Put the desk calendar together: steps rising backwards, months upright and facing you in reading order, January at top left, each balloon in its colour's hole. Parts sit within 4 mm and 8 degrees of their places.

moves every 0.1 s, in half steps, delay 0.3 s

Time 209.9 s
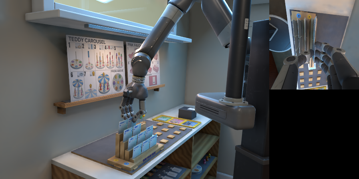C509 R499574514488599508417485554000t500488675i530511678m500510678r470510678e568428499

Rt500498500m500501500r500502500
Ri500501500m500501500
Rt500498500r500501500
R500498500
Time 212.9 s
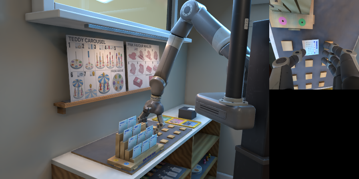C509 R526605566488599509418485555054t500460676i530537678m500538678r470538678e570447535

hold
hold
R500512500
R502522499
R500522500
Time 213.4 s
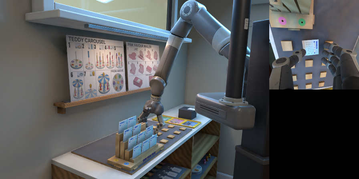C509 R525605566487599509418485555054t500460676i530537678m500538678r470538678e569447535

R500516500
R500512500
R500510500
R500508500
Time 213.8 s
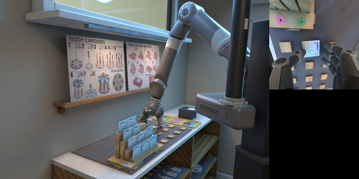C509 R525609566487599509418485555054t500460676i530538678m500538678r470538678e567450537

hold
hold
R504502498501500502500t500507500i500493500m500493500r500492500
R507502497t500511500i500488500m500488500r500488500
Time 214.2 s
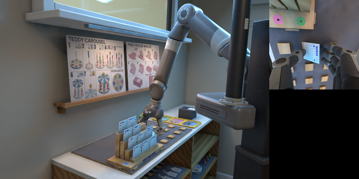C509 R525610566488599509418485555054t500460675i530538678m500538678r470538678e566451537

R507502495502500504500t500511500i500488500m500488500r500488500
R505502496t500511500i500488500m500488500r500488500
R504502498502500504500t500512500i500495500m500495500r500495500
R504502498t500511500i500495500m500495500r500495500
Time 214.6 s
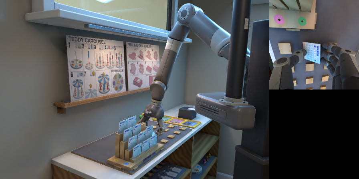C509 R527610565487599509418484555041t500466676i530529678m500530678r470529678e566451537

R502500499503500503500t500506500i500496500m500496500r500497500
R502502499t500503499r500497500
R501502497502500504500t500504498i500500499m500500499r500499499
R504502498502500504500t500506498i500500499m500500499r500499499
